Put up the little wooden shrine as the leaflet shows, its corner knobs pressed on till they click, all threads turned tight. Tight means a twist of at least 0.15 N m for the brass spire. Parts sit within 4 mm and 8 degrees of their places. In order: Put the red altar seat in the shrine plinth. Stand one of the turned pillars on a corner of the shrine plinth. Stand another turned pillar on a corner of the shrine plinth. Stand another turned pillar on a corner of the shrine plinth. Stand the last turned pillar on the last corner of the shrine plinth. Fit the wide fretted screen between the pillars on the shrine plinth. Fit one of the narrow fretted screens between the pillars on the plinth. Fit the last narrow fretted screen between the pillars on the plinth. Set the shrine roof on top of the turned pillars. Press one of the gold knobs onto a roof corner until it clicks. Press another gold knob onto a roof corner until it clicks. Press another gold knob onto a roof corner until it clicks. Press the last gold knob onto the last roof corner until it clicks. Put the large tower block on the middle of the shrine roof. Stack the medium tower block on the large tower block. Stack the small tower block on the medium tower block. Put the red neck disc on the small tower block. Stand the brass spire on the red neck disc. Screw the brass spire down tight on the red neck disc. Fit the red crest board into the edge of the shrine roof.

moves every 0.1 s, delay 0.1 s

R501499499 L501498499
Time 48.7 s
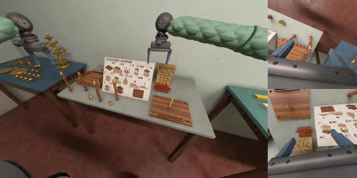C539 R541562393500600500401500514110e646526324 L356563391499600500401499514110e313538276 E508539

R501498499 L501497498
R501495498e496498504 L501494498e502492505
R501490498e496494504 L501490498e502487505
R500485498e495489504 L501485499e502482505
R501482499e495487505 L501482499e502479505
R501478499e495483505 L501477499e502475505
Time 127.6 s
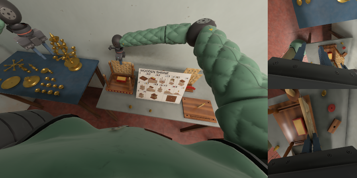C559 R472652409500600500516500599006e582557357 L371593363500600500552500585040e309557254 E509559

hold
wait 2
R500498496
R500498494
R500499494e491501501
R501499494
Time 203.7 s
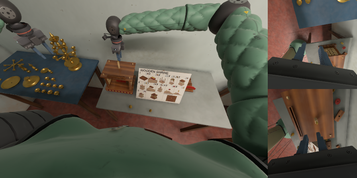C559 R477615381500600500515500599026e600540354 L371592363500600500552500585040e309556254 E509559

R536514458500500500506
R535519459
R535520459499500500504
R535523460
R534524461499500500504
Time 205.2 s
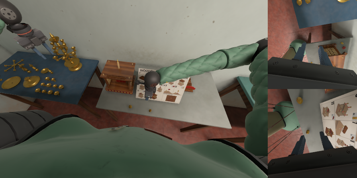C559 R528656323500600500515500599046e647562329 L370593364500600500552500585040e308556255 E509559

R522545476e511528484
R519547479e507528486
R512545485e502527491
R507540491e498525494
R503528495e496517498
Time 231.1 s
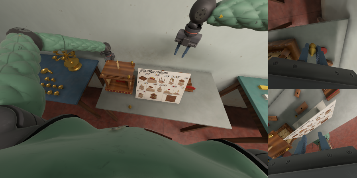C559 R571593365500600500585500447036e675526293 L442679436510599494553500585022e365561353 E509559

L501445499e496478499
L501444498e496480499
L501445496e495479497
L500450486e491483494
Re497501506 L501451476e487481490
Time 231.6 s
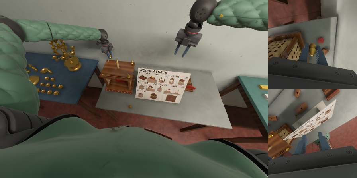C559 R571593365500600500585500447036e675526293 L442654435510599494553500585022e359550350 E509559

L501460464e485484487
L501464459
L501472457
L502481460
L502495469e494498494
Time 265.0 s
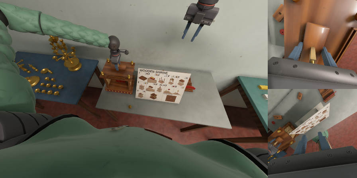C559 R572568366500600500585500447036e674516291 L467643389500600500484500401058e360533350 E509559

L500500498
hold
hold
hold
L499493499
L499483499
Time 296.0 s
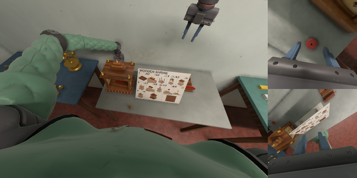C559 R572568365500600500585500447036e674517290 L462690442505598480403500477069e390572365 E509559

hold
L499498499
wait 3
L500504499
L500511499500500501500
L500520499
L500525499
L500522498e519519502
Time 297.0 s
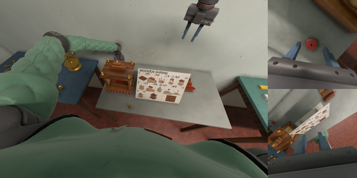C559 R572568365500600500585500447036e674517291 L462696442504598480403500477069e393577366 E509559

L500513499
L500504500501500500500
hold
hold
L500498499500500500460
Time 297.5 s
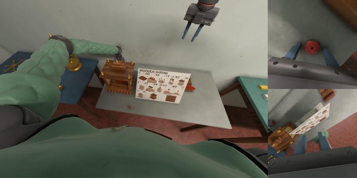C559 R572568365500600500585500447036e674517290 L462702442504598481403500477069e395579366 E509559

L500498499500500500460
L500499499500500500460
L499499499500500500460
L499499499500500500490
L499499499500500500490
L499499499501500500490
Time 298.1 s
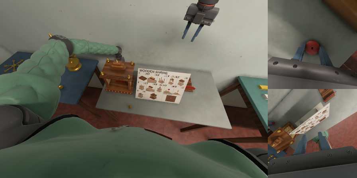C559 R572568365500600500585500447036e674517291 L462702442504598480403500477042e395579366 E509559

hold
L499499499500500500500
hold
hold
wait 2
L499491499
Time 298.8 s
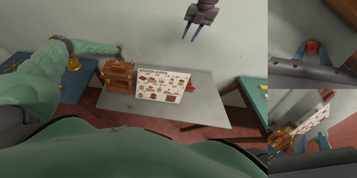C559 R572568365500600500585500447036e674517291 L462702442504598481403500477042e395579366 E509559

L500482498
L500466497
L500455494e494479502
L500445492e490472501
L501444488e488474499
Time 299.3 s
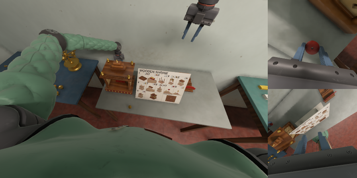C559 R572568365500600500585500447036e674517290 L463684440504598481403500477042e387567365 E509559

L501445484e488475498
L501445481e488474497
L502446478e485475494
L502449475e485478493
L502448472e485479493
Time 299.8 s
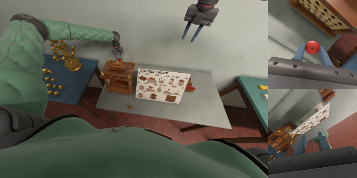C559 R572568365500600500585500447036e674517291 L463656430504598482403500477042e375550360 E509559

L503448471e488478493
L502452468e488479492
L503452466
L504454464
L504454462
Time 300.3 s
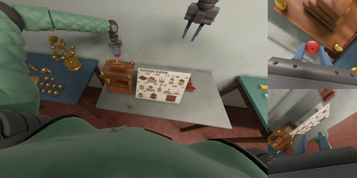C559 R572567365500600500585500447036e674517291 L465633416504598482403500476042e366540355 E509559

L504457459e487483489
L504461458e489484490
L504467458e491486491
L503478462
L503494471
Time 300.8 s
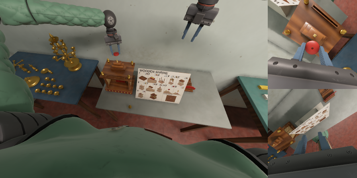C559 R572568366500600500585500447036e674517291 L467615395504598482403500476042e356531347 E509559

L502507481
L501514490
L500512497
L500507499
hold
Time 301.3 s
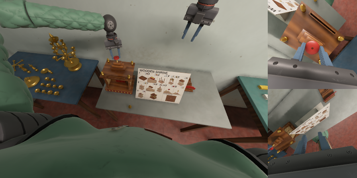C559 R572568366500600500585500447036e674517291 L467619389504598481403500476042e354532345 E509559

hold
hold
hold
L500500499
L500501499
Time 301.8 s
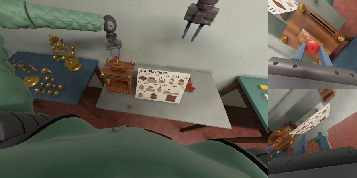C559 R572568366500600500585500447036e674517291 L467619389504598481403500476042e354532345 E509559

L500502499
L500503499
L500504498
L500504498
L500503499
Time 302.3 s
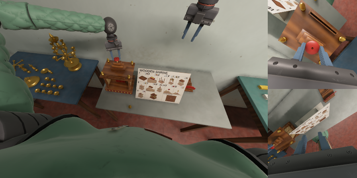C559 R572568366500600500585500447036e674517291 L467622389504598481403500476042e354534345 E509559

L499504499
L499504499
L500504499
L500504499
L500504498
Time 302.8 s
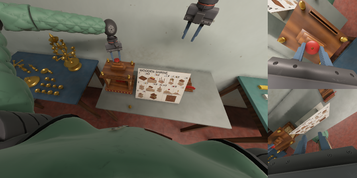C559 R572568366500600500585500447036e674517291 L467624389504598481403500476042e355535346 E509559

L500504498
L500504499e507500506
L499504499
L499503498
L500502498
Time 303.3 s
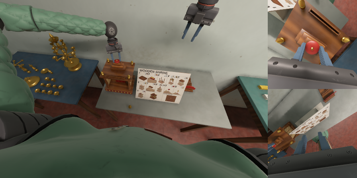C559 R572568366500600500585500447036e674517291 L467627389504598481403500476042e355535346 E509559

L500500499
hold
hold
L500499499500500500516
hold
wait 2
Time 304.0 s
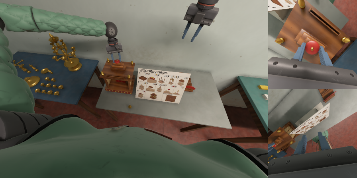C559 R572568366500600500585500447036e674517291 L467627389504598481403500476057e355535347 E509559

hold
hold
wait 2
L500491498
L500484497
L502477492501504500500
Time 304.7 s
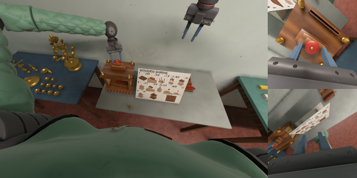C559 R572568366500600500585500447036e674517291 L467625389504598481403500476058e355535346 E509559

L505477484502508499500
L510486470503513498500
L515499457504517498500e505500504
L517511451504519498500e508502507
L517518452504520498500
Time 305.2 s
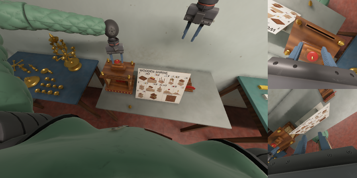C559 R572568366500600500585500447036e674517291 L473621372503599486400503501058e354532345 E509559

L517524453503520498500
L516526455503519498497
L515529456503519498497e519514516
L515531456504519499500
L514533457503518499500
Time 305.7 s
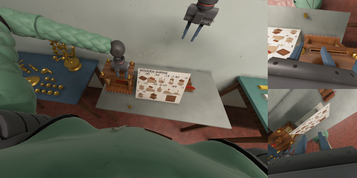C559 R572568366500600500585500447036e674517291 L480634351502600490406505533055e359538350 E509559

L514535458503518499500
L513537461503518499500
Re497502505 L512538464503517499500e531525519
L511542465503517500500
L511544468503516500500
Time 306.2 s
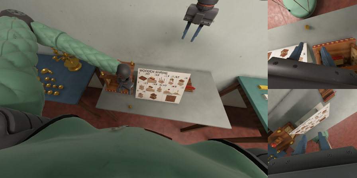C559 R572568366500600500585500447036e674517291 L488656329501600496423503564055e376552362 E509559

L509546472503515500500
L507547477502514500500e528535510
L504544484502511500500e523527508
L501538491502508500500e516525503
L500528496e505522499
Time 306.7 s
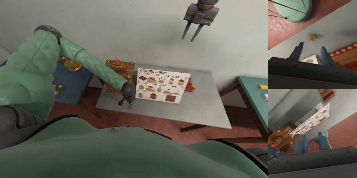C559 R572568366500600500585500447036e674517291 L491680319500600500440500580055e389570366 E509559

L499518498500502500500e497520495
hold
L499501499
L499499499
hold
hold
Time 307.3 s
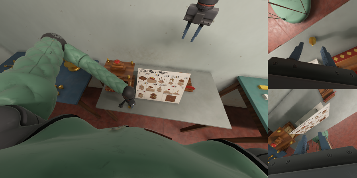C559 R572568366500600500585500447036e674517291 L492685319500600500441500581055e389575365 E509559

hold
hold
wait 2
L499504499
L499510499
L499520499
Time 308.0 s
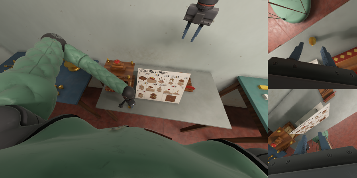C559 R572568366500600500585500447036e674517291 L491686319500600500441500581055e388576365 E509559

L499527500
L499528500e499524493
L499525500e492529488
L499518498
L499511499
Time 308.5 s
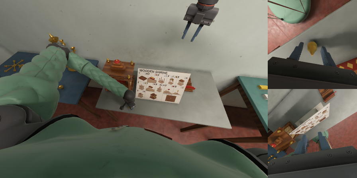C559 R572568366500600500585500447036e674517291 L491700319500600500441500581055e387589361 E509559

L499504499
hold
hold
L499499500500500499460
L499499499500500499460
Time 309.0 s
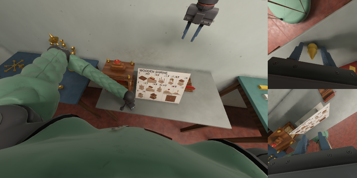C559 R572568366500600500585500447036e674517291 L491701319500600500441500581055e387590360 E509559

L499499499500500500460
L499499499500500500462
hold
hold
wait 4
L499492499500499500500
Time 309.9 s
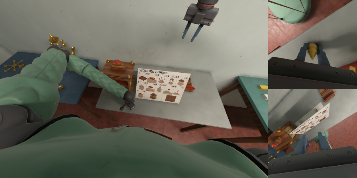C559 R572568366500600500585500447036e674517291 L491701319500600500441500581031e387590360 E509559

L499482500500498500500
L499466502500492500500
L498452504500486500500e486477500
L495446508500481500500e481473498
L493443514500477500500e479470496
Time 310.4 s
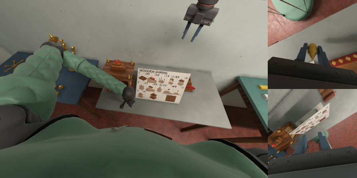C559 R572568366500600500585500447036e674517291 L491683321500600500427500569031e380581360 E509559

L492444519500475500500
L492446522500474500500
L490449525500472500500
L489449528500470500500e476473489
L488452529500470500500e480471490
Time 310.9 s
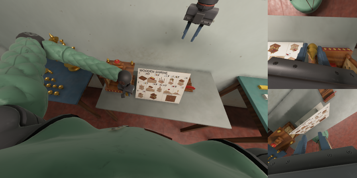C559 R572568366500600500585500447036e674517291 L487658332500600500405500531031e369570356 E509559

L488452532501469501500
L487454534500467500500
L486456536500466500500
L486458537500466500500
L485459539500466500500e489479491
